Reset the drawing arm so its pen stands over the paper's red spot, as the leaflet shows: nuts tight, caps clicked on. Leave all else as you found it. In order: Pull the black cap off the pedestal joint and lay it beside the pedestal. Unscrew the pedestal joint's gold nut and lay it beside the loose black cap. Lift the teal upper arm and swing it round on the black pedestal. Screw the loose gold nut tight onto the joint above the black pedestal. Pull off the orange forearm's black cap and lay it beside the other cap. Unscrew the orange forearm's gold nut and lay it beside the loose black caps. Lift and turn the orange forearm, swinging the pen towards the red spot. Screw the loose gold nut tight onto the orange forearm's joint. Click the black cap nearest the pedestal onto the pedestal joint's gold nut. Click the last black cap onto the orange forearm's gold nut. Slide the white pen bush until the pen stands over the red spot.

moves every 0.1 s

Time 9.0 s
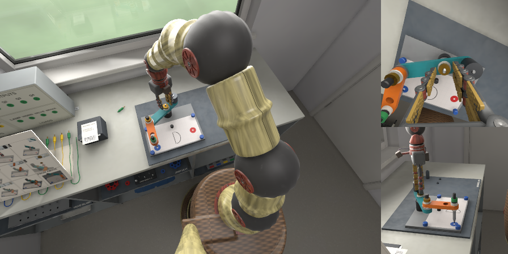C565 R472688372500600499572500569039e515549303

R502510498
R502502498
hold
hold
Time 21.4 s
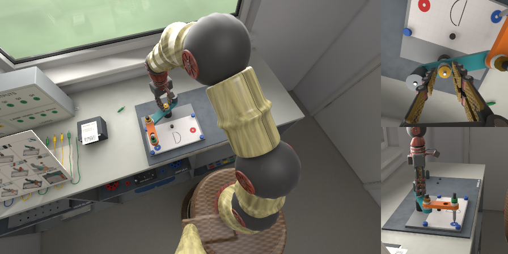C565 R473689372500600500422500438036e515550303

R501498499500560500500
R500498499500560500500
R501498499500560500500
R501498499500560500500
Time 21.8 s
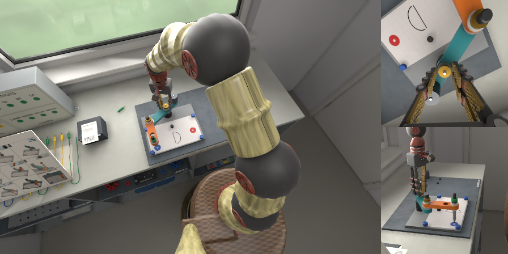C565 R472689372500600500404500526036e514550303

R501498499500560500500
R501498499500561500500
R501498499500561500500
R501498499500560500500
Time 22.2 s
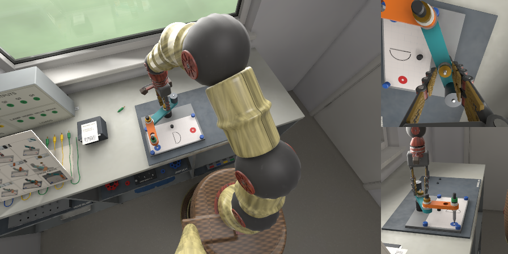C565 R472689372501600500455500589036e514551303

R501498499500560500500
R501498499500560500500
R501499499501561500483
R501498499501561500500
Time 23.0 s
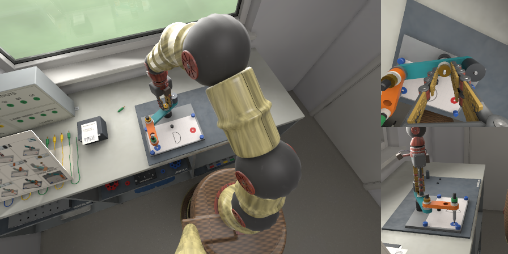C565 R472689372500600500572500569029e514551303

hold
hold
hold
hold
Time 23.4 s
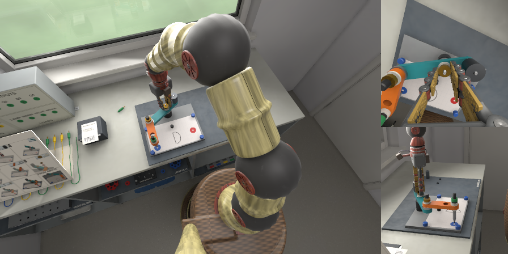C565 R472689372500600500572500569028e515551303

R501498499500477500500
R501498499500454500500
R502498499500440500500
R502498499500440501500
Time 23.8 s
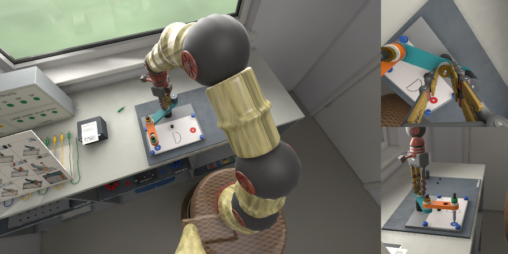C565 R472689372501600500519500598027e515551303

R502498499500440501500
R502498499500440501500
R502498499500439500500
R501498499500439500500
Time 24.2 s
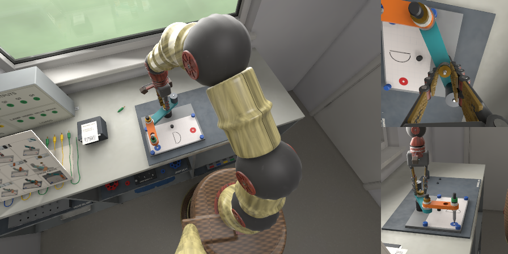C565 R472689372500600500440500580027e515551303

R501498499500439500500
R501498499500440500500
R501498499500440500500
R501498499500440501500
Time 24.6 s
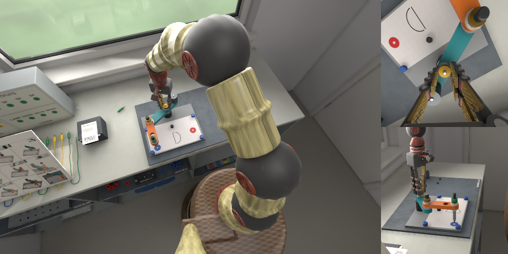C565 R472689372500600500402500520027e515551303

R501498499500439501500
R501498498500439501500
R501498498500439500500
R501498498500440500500
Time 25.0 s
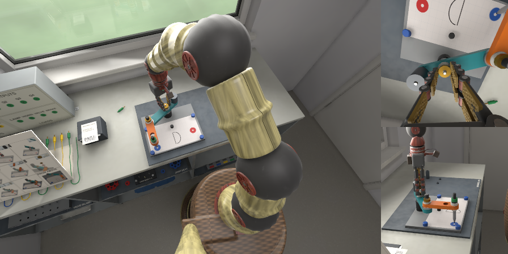C565 R472689372500600500426500432027e515551303

R501498498500440500500
R501498498500440501500
R502498498500439500500
R502498498500439500500
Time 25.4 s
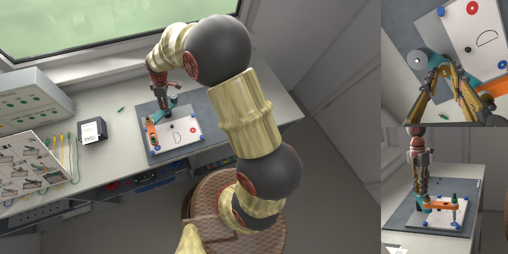C565 R472689372500600500501500400027e515551303

R502498498500440500500
R502498498500440500500
R502498498500440500500
R502498498500439500500
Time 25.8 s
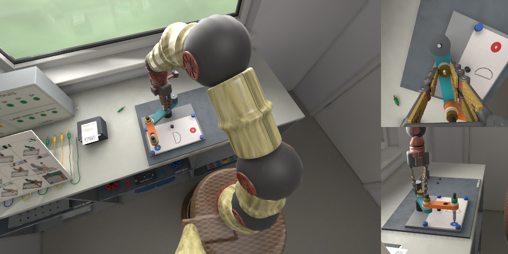C565 R472689372500600500574500433027e515551303

R502498498500439500500
R502498498500439500500
R502498498500440500500
R502498498500444500515
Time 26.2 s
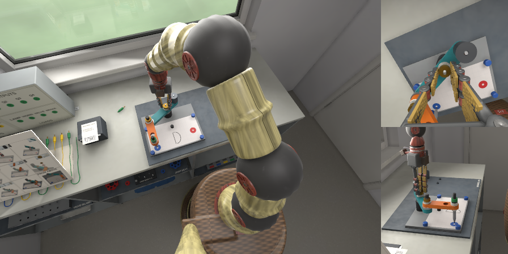C565 R472689372500600500600500500027e515551303

R502498498500463500509
R502498499500484500500
hold
hold
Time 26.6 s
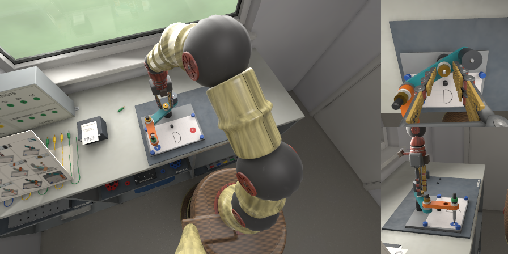C565 R472688372501600500594500533040e515551303

R501499499
hold
hold
R501498499500504501500
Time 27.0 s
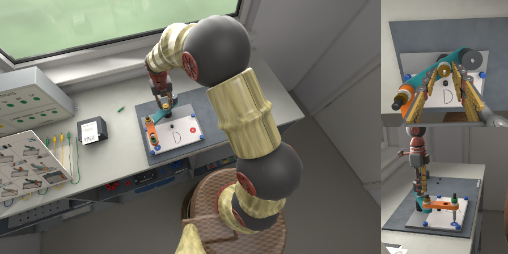C565 R472689372501600500595500532036e515551303

R501498499500523500500
R501498499500545500500
R501498499500557500500
R501498499500560500500
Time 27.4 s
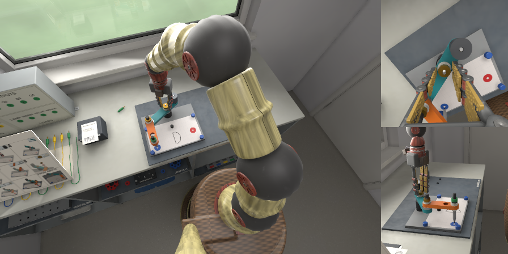C565 R472689372500600500596500473036e515551303

R502498499500561500500
R501498499500561500500
R501498499500560500500
R501498499500560500500
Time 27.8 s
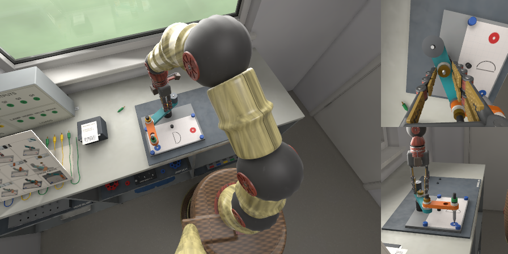C565 R472689372500600500544500410036e515551303

R501498499500560500500
R501498499500560500500
R501498499500560500500
R502499499500561500500
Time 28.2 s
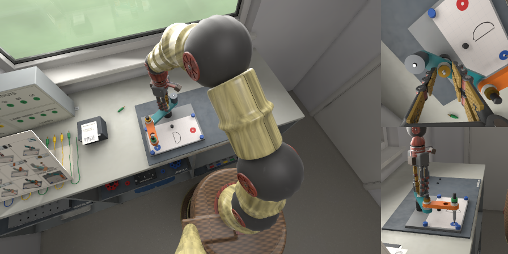C565 R472688372500600500463500407036e515551303

R502499499499561500500
R501498499499561500500
R501498500500560500500
R501498499500560500500
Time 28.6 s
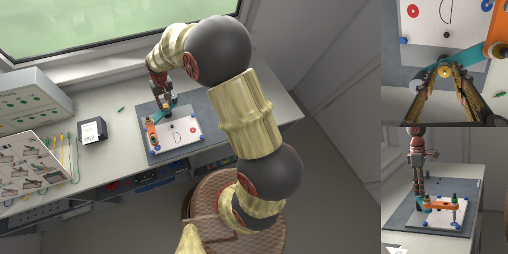C565 R472689372500600500406500465036e515551303

R501498499500560500500
R501498499500560500500
R501498499500560500500
R501499499500561500500
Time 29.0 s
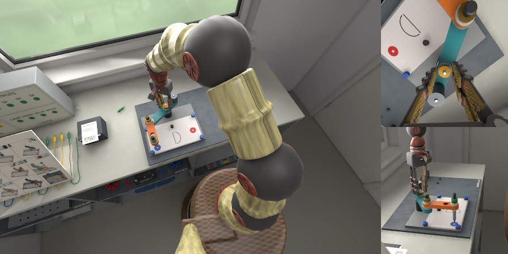C565 R472689372500600500407500536036e515551303

R501498499500561500500
R501498499500560500500
R501498499500560500500
R501498499500560500500
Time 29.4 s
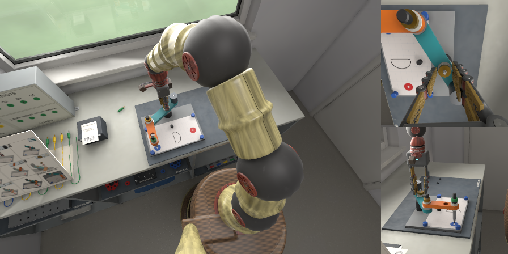C565 R472689372500600500474500597036e515551303

R501498499500561500500
R501498499500561500483
R501498499500560500500
R501498499500556500500
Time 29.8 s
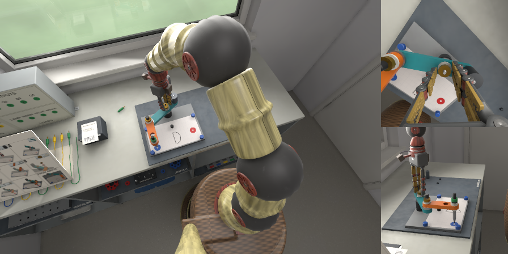C565 R472689372500600500546500589036e515551303

R501498499500537500500
R501498499500516500500
Re496497506
hold
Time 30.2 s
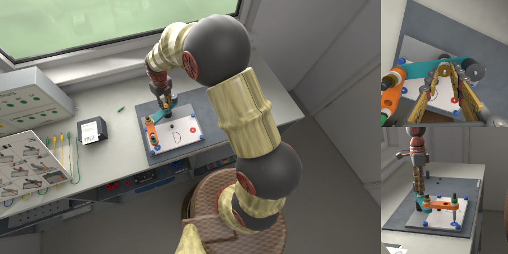C565 R472689372500600499572500569027e515551303

hold
R501498499500500500490
hold
hold
